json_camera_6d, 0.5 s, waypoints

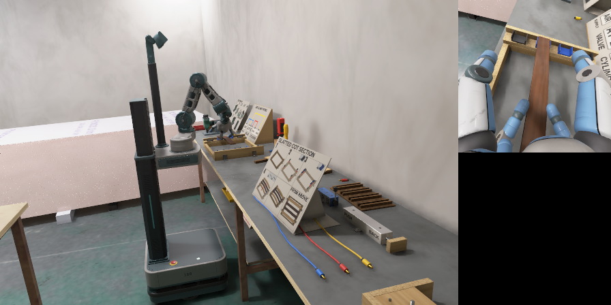R -43 -130 2394, -8 53 85, 95 30 -10, 118, tips 0 -93 157, 93 0 158, 0 44 159, -27 0 157. Base. Camera 597, -7 -97 -25
{"arm": {"position": [-0.043, -0.130, 2.394], "rotation": [0.307, -0.794, 0.525, 0.949, 0.300, -0.100], "gripper": 0.118, "thumb": [0.000, -0.093, 0.157], "index": [0.093, 0.000, 0.158], "middle": [0.000, 0.044, 0.159], "ring": [-0.027, 0.000, 0.157]}, "base": [0.000, 0.000, 0.000]}

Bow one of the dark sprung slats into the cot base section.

{"arm": {"position": [-0.041, -0.113, 2.398], "rotation": [0.305, -0.790, 0.532, 0.950, 0.291, -0.112], "gripper": 0.104, "thumb": [0.000, -0.093, 0.157], "index": [0.093, 0.000, 0.158], "middle": [0.000, 0.026, 0.154], "ring": [-0.016, 0.000, 0.153]}, "base": [0.000, 0.000, 0.000]}
